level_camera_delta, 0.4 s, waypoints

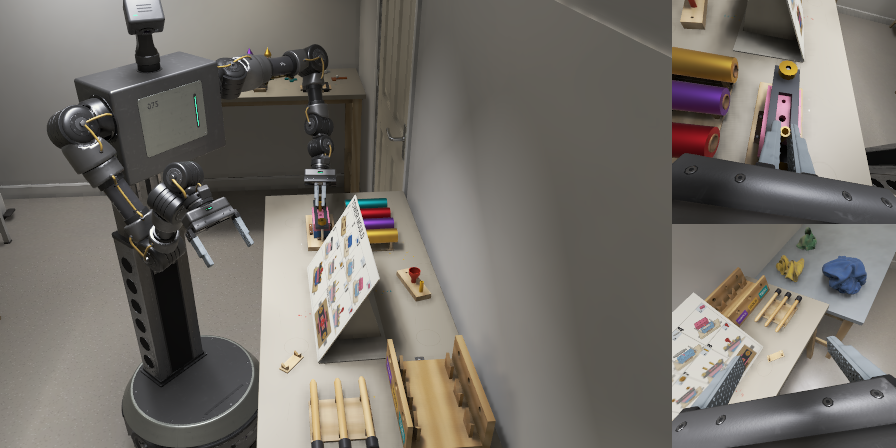R -247 771 1125, 53 68 -51, -69 0 -73, 106. L -51 1002 1756, 0 70 -71, -100 0 0, 10. Base. Camera 1968, 0 53 85, 100 0 0

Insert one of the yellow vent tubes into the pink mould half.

R501500499 L500502500501499500514 B500500500
